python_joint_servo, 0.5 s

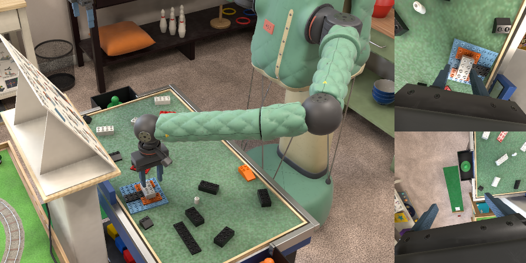R joints 104 59 -85 97 -81 105 -140, 774 -411 370, 0 0 -100, 0 100 0, 110. L joints 93 38 -103 86 93 -79 -51, 888 214 77, 0 0 -100, 99 -14 0, 47. Torso joints 559. Base. Camera 1489 1254 1198, -48 -63 -61, -80 60 1
right.servo_j([1.818, 1.032, -1.491, 1.699, -1.410, 1.837, -2.448])
right.gripper.move(0.110)
left.servo_j([1.625, 0.671, -1.794, 1.506, 1.616, -1.374, -0.882])
left.gripper.move(0.047)
torso.move(0.559)
base.move(0.000, 0.000, 0.000)

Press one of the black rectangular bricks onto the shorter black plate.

right.servo_j([1.822, 1.030, -1.489, 1.695, -1.407, 1.842, -2.450])
left.servo_j([1.667, 0.840, -1.821, 1.708, 1.603, -1.375, -0.525])
left.gripper.move(0.077)
torso.move(0.555)
